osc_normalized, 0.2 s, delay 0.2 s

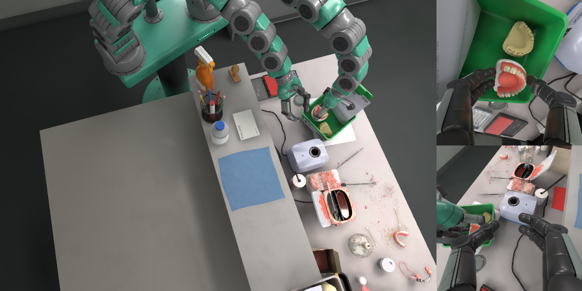R 719 151 192, 75 5 -66, 4 -100 -4, 31, tips 0 -25 146, 12 23 146, -12 24 146. L 747 280 72, 3 -17 -99, 23 -96 17, 50, tips 0 37 145, 12 -29 147, -12 -32 146. Camera 872 -353 1209, -23 18 -96, 61 79 1

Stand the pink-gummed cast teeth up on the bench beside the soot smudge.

[0.000, 0.000, 0.000, 0.000, 0.000, 0.000, 0.51, 0.000, 0.000, 0.000, 0.000, 0.000, 0.000, 0.000, 0.000, 0.000, 0.000, -0.002, 0.039, 0.000, 0.000, 0.000, 0.43, 0.000, 0.000, 0.000, 0.000, 0.000, 0.000, 0.000, 0.000, 0.000]
